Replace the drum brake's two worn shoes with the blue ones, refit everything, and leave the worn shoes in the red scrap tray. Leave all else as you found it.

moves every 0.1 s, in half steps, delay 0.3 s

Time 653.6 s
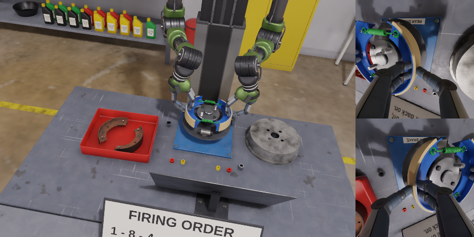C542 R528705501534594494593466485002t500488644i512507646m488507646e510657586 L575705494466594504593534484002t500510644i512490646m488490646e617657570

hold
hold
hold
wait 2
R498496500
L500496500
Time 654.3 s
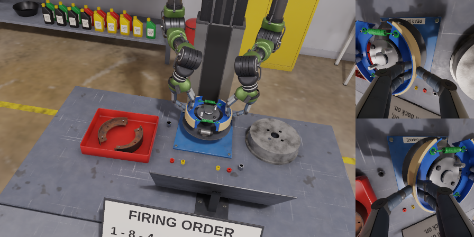C542 R528705501534594494593466485002t500488644i512507646m488507646e510657586 L575705494466594504593534484002t500510644i512490646m488490646e617657570

hold
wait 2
R501498504 L501498504
R501502504 L501502504502500500500
R499506504500498498500 L499506506
R499508504 L499508506
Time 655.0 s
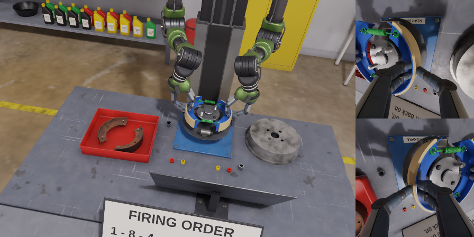C542 R527705501534594494593466485002t500488644i512507646m488507646e510657586 L574705493466594504593534484002t500510644i512490646m488490646e617657570

R499510504498498498500 L501510508502500500500
R501510504 L501510506
R501510504 L501510504
R500510502 L500510502
R500510502 L500510502
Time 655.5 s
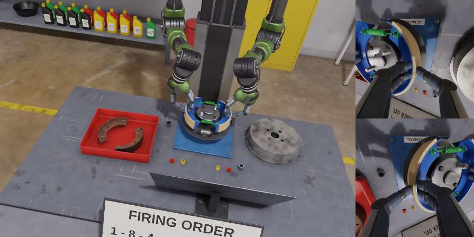C542 R527708501535594494593465486002t500488644i512507646m488507646e510657587 L574707494467594506593534484002t500510644i512490646m488490646e617657570

R500510502 L500510502
R498512502 L500510502
R498510502 L500510502
R498510502 L501510504
R498510502 L501510504
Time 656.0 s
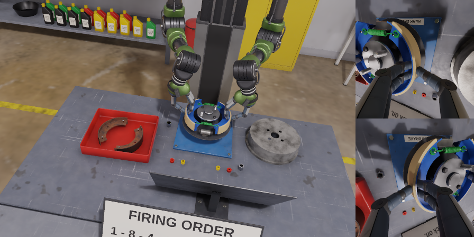C542 R527710501535594494593465486002t500488644i512507646m488507646e510657587 L574710494467594506593533485002t500510644i512490646m488490646e617657570

R498512502 L500510502
R498512502 L500510502
R498510502t500525487i500476485 L500510502
R498508500 L500506502
R498504500
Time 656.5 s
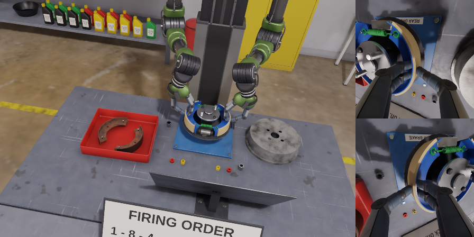C542 R527713501535594494593465486002t500488644i512507646m488507646e510657587 L574713494467594506593533485002t500510644i512490646m488491646e617657570

hold
hold
hold
hold
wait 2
R500498502t500521490i500479488m500478488 L498500502t500479490i500521490m500521489
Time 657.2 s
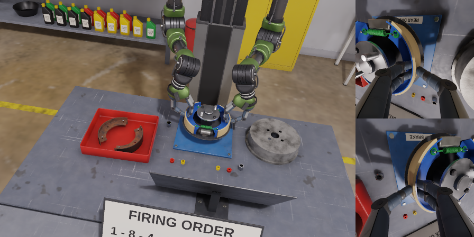C542 R527715501535593494592464486002t500488644i512507646m488507646e510657588 L575715494467594506593534485002t500510644i512490646m488491646e617657570

Rt500509497i500491496m500491496 Lt500491496i500509496m500509496
Rt500499500i500501500m500501500 Lt500501500i500499500m500499500
Rt500498500i500502500m500502500 Lt500502500i500498500m500498500
Rt500497500i500503500m500503500 Lt500503500i500497500m500497500
Rt500497500i500503500m500503500 Lt500503500i500497500m500497500
Rt500497500
Rt500499500i500503500 Li500497500
Rt500502500 Lt500501500m500498500
Rt500503500 Lt500502501
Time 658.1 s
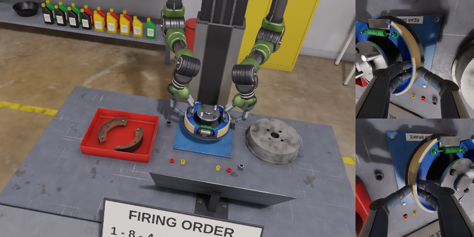C542 R527715501535594494593465486009t500485644i512510646m488511647e510657588 L574715494467594506593534484009t500513644i512487646m488488646e617657570

Ri500502500 L502498502
R494488501 L504488501t500502501
R488476502 L508474499m500499500
R484464502 L512464498
R484460502500498502500m500500499 L514460498
R490460502497482507500i500502500m500502499 L510460497493518497500
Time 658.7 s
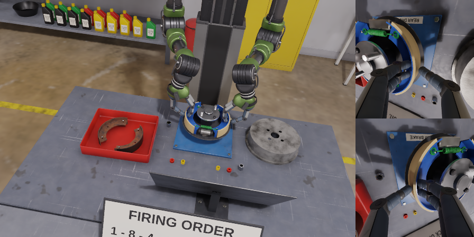C542 R527714501535594494592465486010t500485645i512513646m488513647e510657588 L575714494467594506593534485016t500517645i512484646m488484646e618657570

R495462497490458514500t500498500m500504499 L503462495487540492500
R501470492487436518500t500498501i500502500m500503500 L495470493480564487500
R506478489483422523500t500498501 L489478492478578485500
R508486487485414522500t500498501 L484484490479586483500
R510488486488412524500i500501500 L482488491481590483500
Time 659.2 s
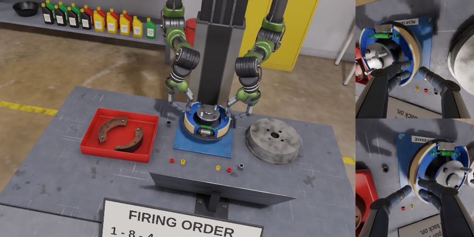C542 R524706501531595496595469501013t500485645i512515646m488515646e510657588 L576706493470595506591530471016t500517646i512484646m488484646e618657571

R510488484489410522500 L482490491483592482500
R512490484493410521500 L482490491485592484500
R512490486495410519500 L482490491489592483500
R510490486499412518500 L482490491492590485500
R507492491500434514500 L489492492494566489500
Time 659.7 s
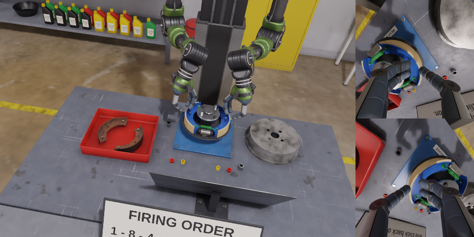C542 R526703498516599502578486561016t500483646i512516646m488516646e509657590 L573703491486599507556513418016t500517646i512484646m488484646e619657572

R503494493499462508500 L493494495497538494500
hold
L500498502
hold
hold
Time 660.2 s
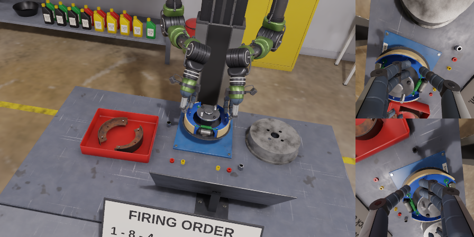C542 R527701495503600506541494591017t500483646i512516646m488516646e509657590 L571701489499600506510506401016t500517646i512484646m488484646e619657573

hold
hold
L502500502
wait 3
Lt500502501i500498501m500498501
Lt500513504i500487504m500487504
Lt500533505i500467505m500467505
Lt500545501i500455501m500456501
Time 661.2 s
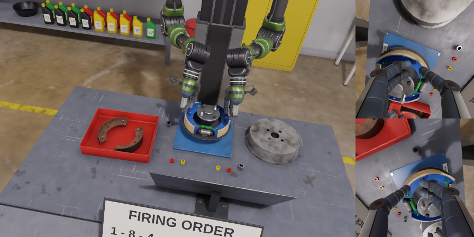C542 R527701495503600505541494591017t500483646i512516646m488516646e509657590 L571702489498600506509506401016t500517646i512484646m488484646e619657573

Lt500544496i500456496m500456496
Li500471495m500471495
hold
Li500495498
hold
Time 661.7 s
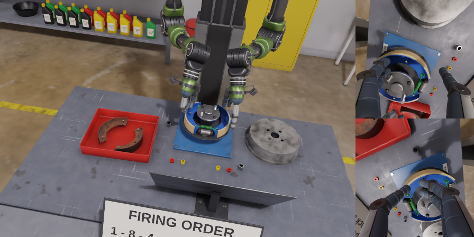C542 R527701495503600505541494591017t500483646i512516646m488516646e509657590 L571702489498600506509506401104t500562649i512441651m488441650e619657573

Rt500498501i500502501m500502501
Rt500487504i500513504m500513504
Rt500467505i500533505m500533505
Rt500455501i500546501m500544501
Rt500456496i500544496m500544496
Rm500529495
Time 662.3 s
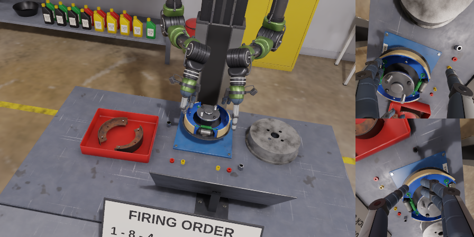C542 R527701495503600505541494591024t500479647i512520648m488519648e509657590 L571702489498600506509506401126t500575646i512426647m488426647e619657573

hold
hold
hold
R501484480500498500500t500506500i500494500m500494500 L496484484500502500500t500494500i500507500m500506500
R501470453500494500500t500512500i500488500m500489500 L490472463500504500500t500488500i500512500m500512500
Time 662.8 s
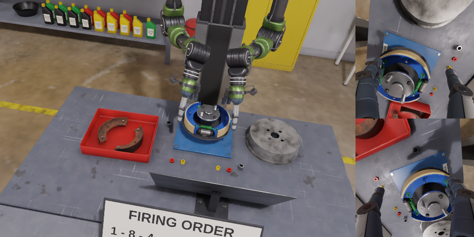C542 R527701495503600505541494591126t500426646i512572647m488572647e509657590 L571702489498600506509506401126t500575646i512426647m488426647e619657573

R500468411500488500500m500489499 L481470432500508500500i500512500m500511500
R498482379500484500500t500509499i500490499m500490499 L473478405500512500500t500490499i500511499m500510499
R498500357500482500500t500510499i500490499m500490499 L466490386500516500500t500490499i500511499m500511499
R498520355500480500500t500510500i500489500m500488500 L465500376498518500500t500490500i500512500m500511500
R499556375498482500500t500511500i500488500m500488500 L468524382498516500500t500489500i500513499m500512500
R497592403498486500500t500511499i500487497m500487496 L469546393498514500500t500488498i500513494m500513496
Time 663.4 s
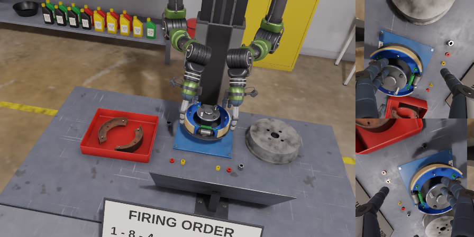C542 R527697483503600506535494593105t500438646i512560647m488560647e512657578 L568697479499600506505506400105t500562646i512441647m488440647e614657565

R498620438t500511495i500488492m500488491 L477578418498512500500t500489495i500513489m500512492
R500628464498494500500t500512490i500487485m500486485 L483602442498510500500t500488488i500513486m500513485
R501614482t500513485i500489487m500489488 L491614465t500487486i500511490m500511488
R501590492t500511488i500489492m500489493 L493612479t500488489i500510495m500511492
R499554496t500511493i500490497m500490498 L496592488498502500500t500489494i500509498m500510497
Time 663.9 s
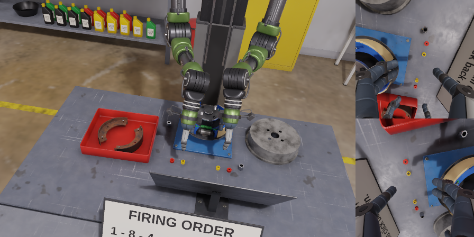C542 R527708458502600507525493597073t500453645i512543645m488543644e515651555 L562702456500600507495507400071t500546645i512459643m488457644e604652545

Rt500510498i500489500m500494500 L497570492t500490498i500506499m500506499
R500506502498500498500t500505500i500495500m500495500 L499540496t500494500i500505500m500505500
Rt500505500i500495500m500495500 L500520500t500495500i500504500m500505500
Rt500501500i500499500m500499500 Lt500498499i500502500m500502500
Rt500506497i500495498m500496498 Lt500491496i500506498m500506498
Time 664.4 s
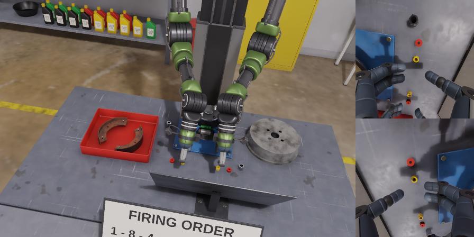C542 R527728453502600507523493597034t500473630i512524631m488524631e516649550 L560726448500600507491507401033t500526630i512477631m488476630e600649537

Rt500503500i500499500m500498500 Lt500497498i500502499m500502499
Rt500506497i500495498m500495498 Lt500491496i500507497m500507497
Rt500500501i500501500m500500501 Lt500503502i500499501m500499501
hold
Ri500502501 Lt500505503
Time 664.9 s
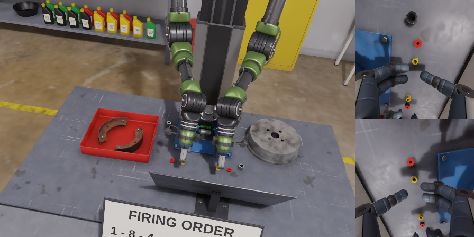C542 R527728454502600506523494597023t500479628i512518630m488520630e516649550 L560728448500600506490506401020t500518628i512482630m488481630e600648536

Rm500501500 Li500498501m500499501
hold
R500498502
hold
hold
R502498500
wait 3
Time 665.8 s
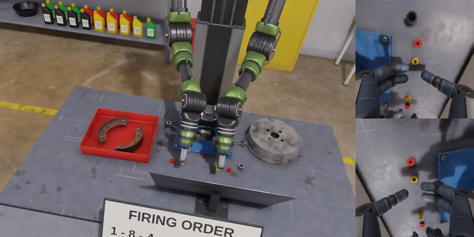C542 R527728454502600506523494597022t500480629i512519630m488519631e516649550 L560729448500600506490506401022t500520629i512481631m488481631e600648536

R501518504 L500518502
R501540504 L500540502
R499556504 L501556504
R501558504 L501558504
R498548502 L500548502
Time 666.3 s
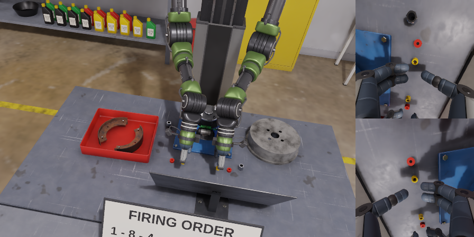C542 R527729453502600506523494597022t500480629i512519630m488519631e516649550 L560729448500600506490506401022t500520629i512481631m488481631e600648536

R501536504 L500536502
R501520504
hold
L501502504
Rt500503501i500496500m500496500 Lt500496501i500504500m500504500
